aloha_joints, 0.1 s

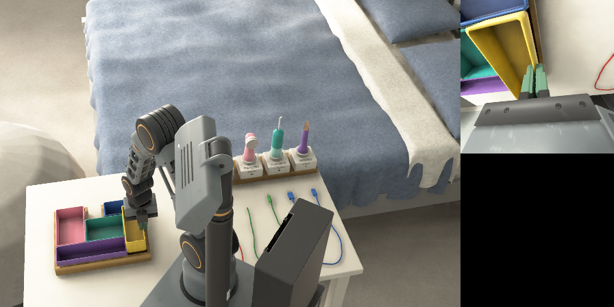R joints 21 29 132 0 20 27, 369 -116 891, 0 0 -100, -74 -67 0, 2. Torso joints 563. Base. Camera -405 783 2334, 34 -63 -70, -87 -49 3
[0.360, 0.503, 2.297, 0.003, 0.340, 0.475, 0.02, 0.563, 0.000, 0.000, 0.000]

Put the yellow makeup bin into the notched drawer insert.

[0.359, 0.518, 2.293, 0.005, 0.328, 0.475, 0.00, 0.563, 0.000, 0.000, 0.000]
